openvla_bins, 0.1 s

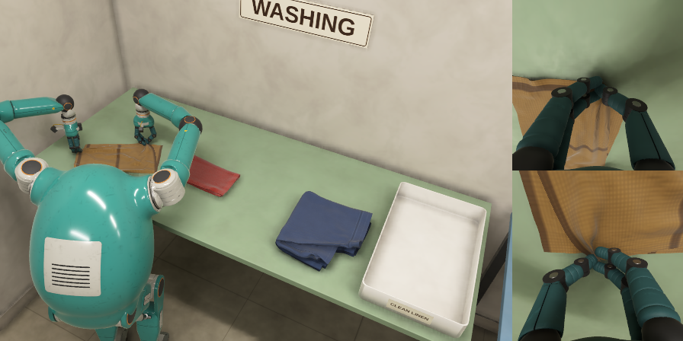R -506 -134 2072, -9 75 65, -99 -2 -12, 0, tips 0 -9 145, 12 4 146, -12 -1 145. L -791 -93 2009, -2 79 62, -16 -61 77, 0, tips 0 4 146, 12 -2 147, -12 -1 146. Base. Camera 1297, 3 -75 -66

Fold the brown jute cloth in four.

128 127 127 128 128 128 1 128 133 125 128 124 126 128 125 126 128 127 127 128 128 128 0 128 123 125 128 132 126 128 131 126 128 128 128
